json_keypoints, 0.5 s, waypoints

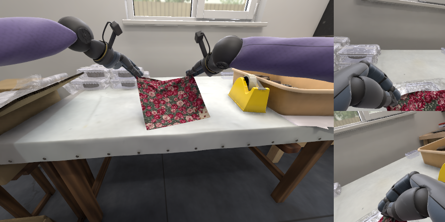R 754 -149 892, 61 58 -54, 69 -73 -1, 0, tips 18 40 106, 26 41 107, 7 41 107. L 738 52 897, 10 -68 -72, -99 -14 0, 0, tips 17 -39 106, 26 -41 107, 7 -41 107. Head -6 27. Camera 264 -9 989, 88 -9 -47, -10 -100 0
{"right": {"points": [681.8, -218.8, 957.7, 747.5, -141.7, 892.6, 761.3, -156.3, 892.3], "thumb": [18.0, 40.3, 105.5], "index": [26.3, 41.0, 107.1], "middle": [7.2, 41.0, 107.1]}, "left": {"points": [725.9, 134.0, 983.9, 727.9, 50.7, 897.0, 747.7, 53.5, 897.0], "thumb": [16.9, -38.5, 106.2], "index": [26.3, -41.4, 107.2], "middle": [7.2, -41.4, 107.2]}, "head": [-0.098, 0.480]}

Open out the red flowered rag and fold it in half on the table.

{"right": {"points": [654.3, -220.3, 1016.4, 712.6, -135.2, 954.2, 727.9, -148.1, 954.1], "thumb": [21.8, 72.4, 86.2], "index": [26.3, 18.5, 90.9], "middle": [7.2, 27.6, 98.9]}, "left": {"points": [708.2, 143.4, 1048.7, 710.2, 60.0, 961.9, 730.0, 62.8, 961.9], "thumb": [19.0, -56.8, 99.1], "index": [26.3, -29.1, 100.1], "middle": [7.2, -33.6, 102.6]}}
